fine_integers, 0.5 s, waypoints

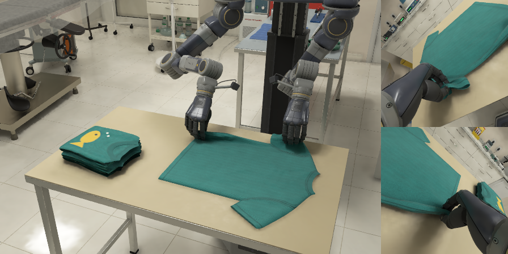R 485 -155 20, -2 0 -100, 100 0 -2, 0, tips 14 41 123, 21 54 125, 4 54 124, -13 49 122, -28 51 109. L 421 134 35, -4 -1 -100, -100 0 4, 0, tips 16 -42 122, 22 -58 125, 4 -57 124, -12 -53 122, -28 -55 110. Base. Camera 1663 326 729, -81 -36 -47, -40 92 -1
48522,-15493,2007,-22132,-22118,254,0,1445,4082,12300,2089,5392,12547,432,5368,12419,-1286,4862,12188,-2808,5081,10885,42065,13356,3531,21991,-21978,-307,24,1604,-4203,12204,2165,-5799,12487,370,-5655,12401,-1230,-5348,12167,-2803,-5544,10958,0,0,0

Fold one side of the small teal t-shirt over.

48939,-15533,3128,-21201,-21175,2088,0,1736,5972,11500,1956,4189,12016,461,4982,12245,-1286,4855,12188,-2800,5077,10885,45163,13374,7529,21124,-21178,-1988,0,1705,-5801,11504,2063,-4676,12067,419,-5326,12300,-1231,-5406,12167,-2796,-5487,10957,-8,8,-2
